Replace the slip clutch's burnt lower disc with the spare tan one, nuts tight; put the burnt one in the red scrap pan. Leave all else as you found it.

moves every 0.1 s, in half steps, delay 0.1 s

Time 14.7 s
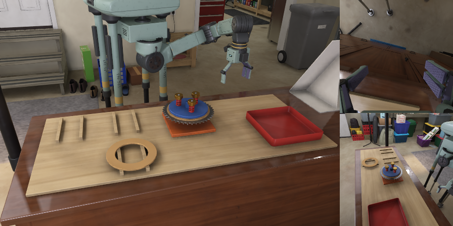C530 R573625536500600500587500549120e554592620

hold
R499488497
R496468492500500500460
R486444477500500500460
R475428454500500500460
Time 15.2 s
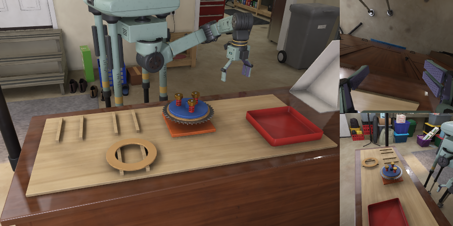C530 R573620535500600500587500549114e554590619

R461428431500502500460
R452438413500502500460
R445448403500502500460e500448408
R445456398500502500460
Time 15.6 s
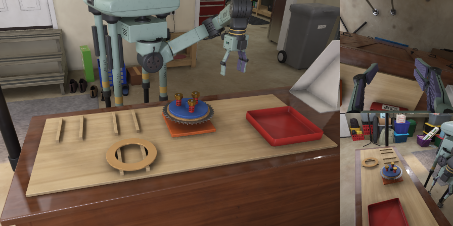C530 R564606520500600500588500548080e555581605

R443462396500502500460
R441468395498502499468
R440474392498502499500
R441476391498502499500
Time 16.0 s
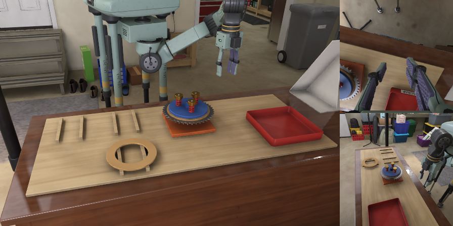C530 R552598498500600500588500547043e554572584

R445480396498502499500e471476400
R448484406498502499500
R457488423
R471494447e489514437
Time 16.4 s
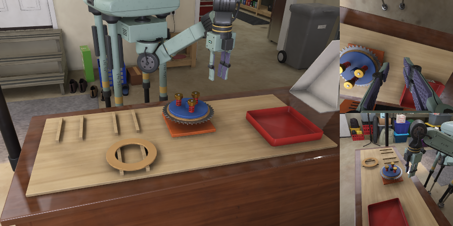C530 R541594476500600501589500546034e549567562

R485498470e500522462
R495500488
hold
hold
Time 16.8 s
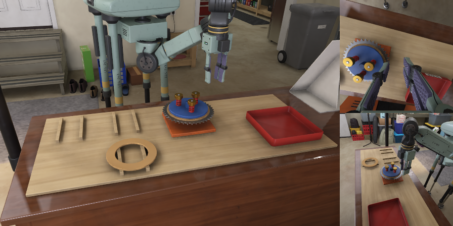C530 R538593471500600500589500546034e547569552

hold
B501503495
B503510481
B507520464
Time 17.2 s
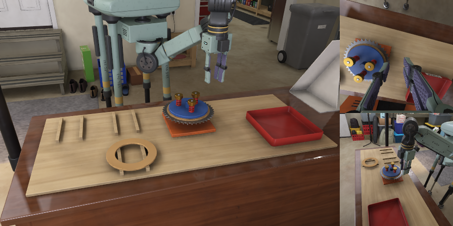C530 R537593470500600500589500545034e547569552

B510528449
B511532441
B511533440
B511531444
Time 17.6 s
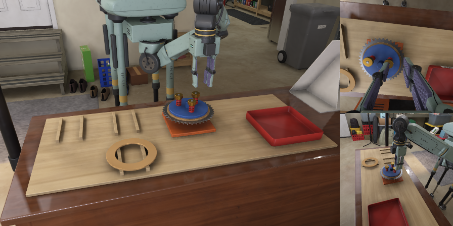C530 R524593460500600500595500531034e547569542

B509524456
B505514473
hold
hold
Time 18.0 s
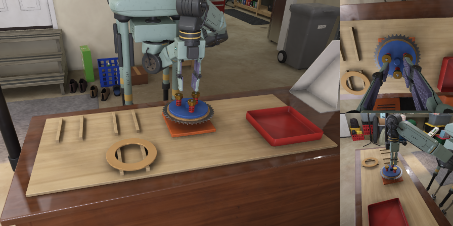C530 R514594454500600500598500520034e545569531

hold
hold
hold
hold
R507504479500512500500
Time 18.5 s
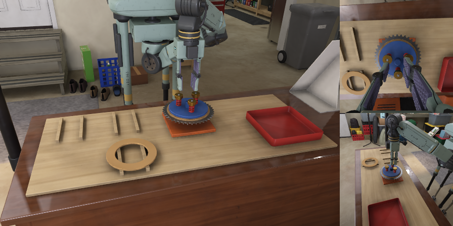C530 R514593455500600500598500520034e545569531

R515510459500524500500
R516520451500526500500
R514526456500524500500
R510530474500516500500
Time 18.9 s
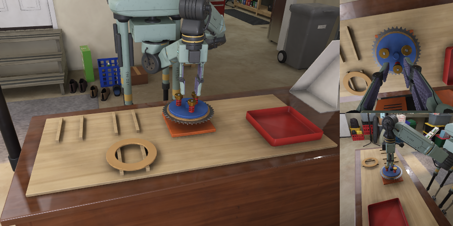C530 R517596447500600500600500505034e542573524

R503528490
R501520498
R500514500498500499482
hold
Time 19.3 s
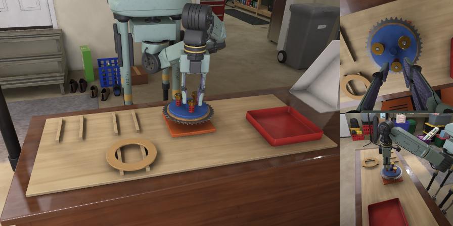C530 R518601444500600500600500500034e543575524

hold
hold
hold
hold
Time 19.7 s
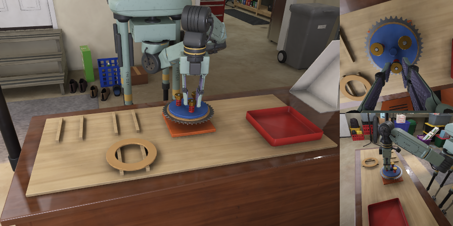C530 R518602444500600500600500500026e543576524

hold
hold
hold
hold
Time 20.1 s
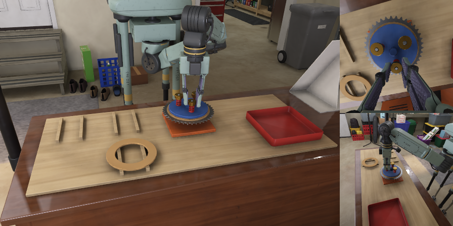C530 R518602444500600500600500500025e543576524

R500500500500450500500
R500500500500400500500
R500500500500378500500
R502500501500376500500
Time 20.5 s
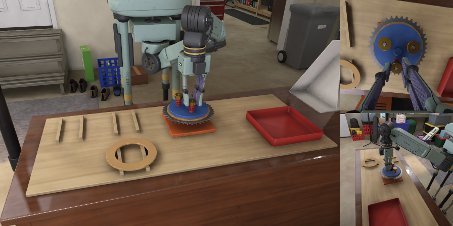C530 R518602444500600500590500544025e543574525

R502500501500374500500
R502500501500376500500e496490505
R502500501499374502500
R502500501499378502500e502500501
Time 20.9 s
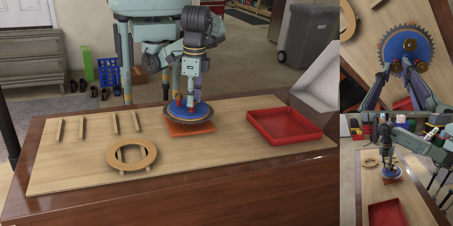C530 R518602444500600500521500598025e542571526

R502500501500376500500
R501500503500378500500e502502501
R501500503500374500500e502502501
R501500503500378500500e502500501
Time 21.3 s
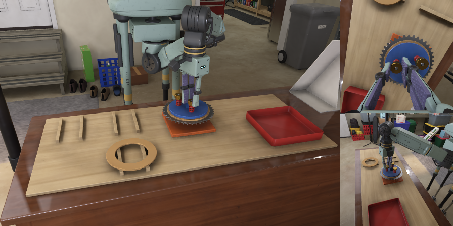C530 R518602444500600500436500577025e541570527

R501500503500378500500e502502501
R501500503500376500500e502502501
R501500503500376500500e503504499
R501500503499376502500
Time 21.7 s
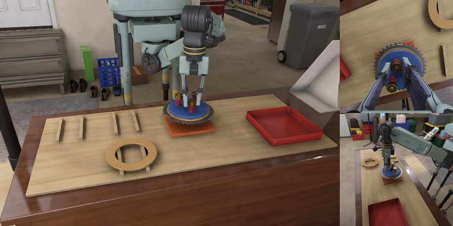C530 R518602444500600499401500488025e542570527

R501500503501374503500e501502498
R499500502501378503500
R499498502502378501500e501504498
R499498502500376500500e503504499
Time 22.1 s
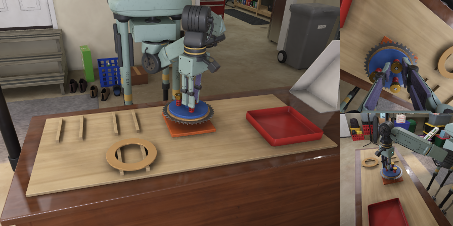C530 R518602444500600500439500421025e541570527

R499498502500376500500e502502501
R499498502500376500500e500500500
R499498502500376500500
R499498502500382500510
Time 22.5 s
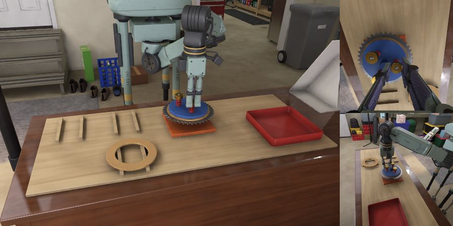C530 R518602444500600500524500403025e541570527

R499498502500426500509
R500500500500470500500
hold
R500500500500510500500
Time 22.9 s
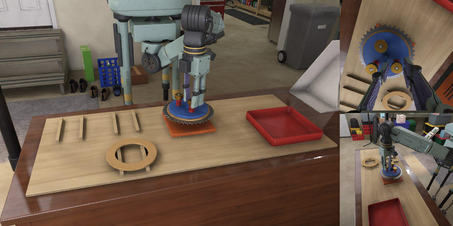C530 R518602445500600500564500423034e540567528

R500500500500552500500
R500500500500594500500
R500500500500616500500
R500500500500622500500
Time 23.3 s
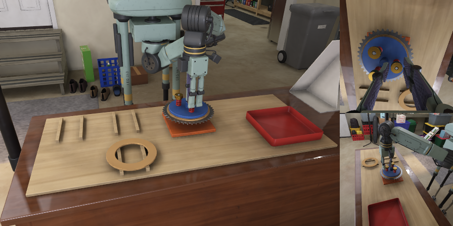C530 R518602444500600500524500403034e541569527

R500500500500624500500
R500500500500622500500
R500500500500624500500
R500500500500622500500
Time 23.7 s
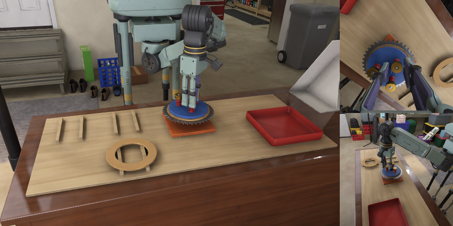C530 R518601445500600500439500421034e543574525

R500500500500622500500
R498500499500624500500
R500502500498624499500
R500500500498622499500
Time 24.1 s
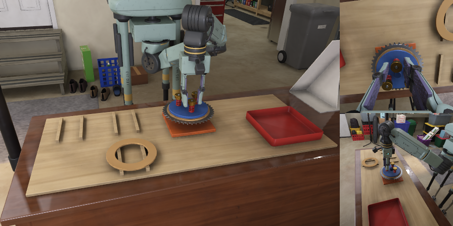C530 R518601444499600500400500510034e544579522

R502500501501622498500
R500500500501620498500
R498502499500620500500e499504497
R498500499500624500500
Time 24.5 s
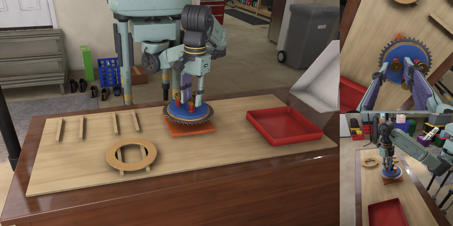C530 R518602445500600500435500576034e544581521

R500500500500622500500e499496502
R500500500500622500500
R502500501500622500500e499498502
R500500500500622500500
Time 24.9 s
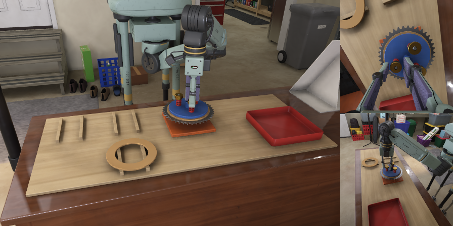C530 R518602445500600500519500598034e544581521

R500500500500622500500e499496502
R498500499500622500500
R500500500500622500500e499496502
R500500500500616500482
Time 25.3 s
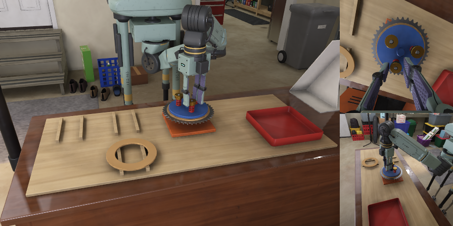C530 R518602445500600500589500546034e544581521

R500500500500572500500
R500500500500528500500
hold
hold
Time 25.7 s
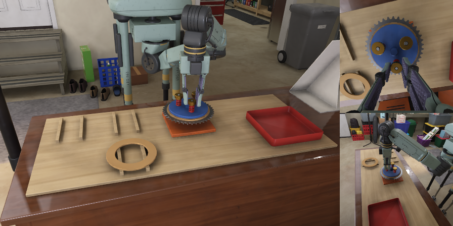C530 R518602445500600500600500505026e544581521

hold
hold
hold
hold
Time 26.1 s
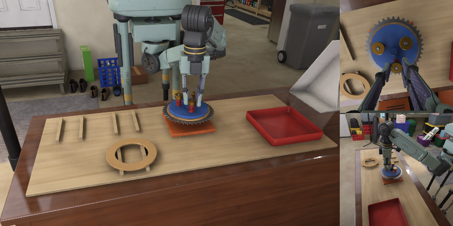C530 R518602445500600500600500505025e544581521

hold
R500500500500450500500
R500500500500400500500
R500500500500378500500e498476514
R502500501500378500500
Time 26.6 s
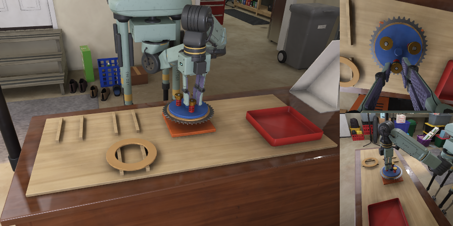C530 R518602445500600500588500548025e544580521

R502500501500376500500
R502500501500374500500
R502500501500376500500
R502500501502374501500
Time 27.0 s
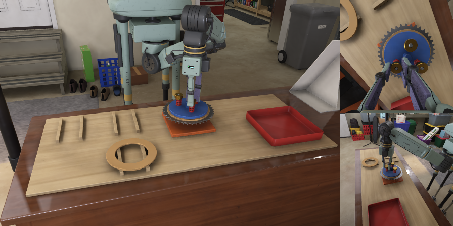C530 R518601444500600500517500599025e543575524

R502500501502376501500
R501500503503374499500
R501500503503376499500
R501500503502374501500e499494504
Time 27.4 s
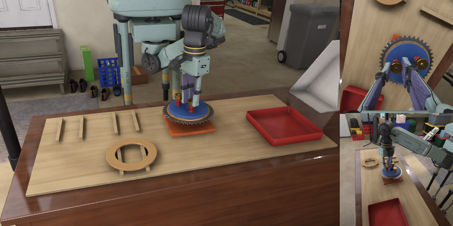C530 R518601444500600500425500567025e541570526

R501500503502376501500
R501500503502378501500e503504499
R501500504502378501500
R501500504502378501500e503504499
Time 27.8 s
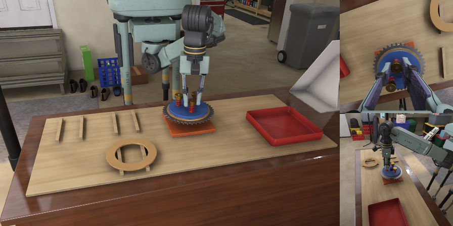C530 R518601444500600500400500494025e541570526

R499500504502374501500
R499500504502374501500e503504499
R499500504500378500500e503504499
R499500502500376500500
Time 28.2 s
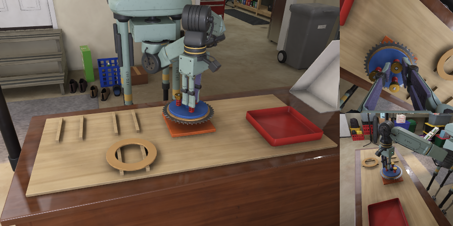C530 R518601444500600500442500418025e541570527

R499500502499376502500e500500500
R499500502499374502500e504504499
R499500502500376500500e503508497
R497500501500386500510
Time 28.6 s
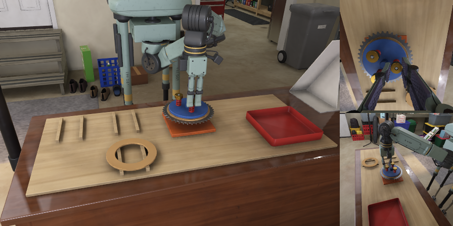C530 R518601444500600500529500404025e541570527

R498500499500426500509
R500498500
hold
R500500500500508500500
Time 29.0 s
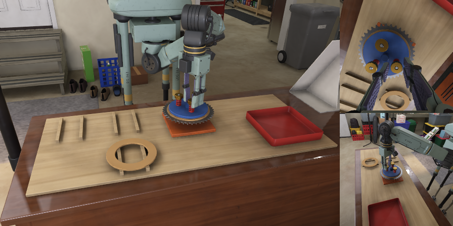C530 R518601444500600500567500426034e541569527

R500500500500550500500
R500500500500596500500
R500500500500618500500
R500502500500624500500
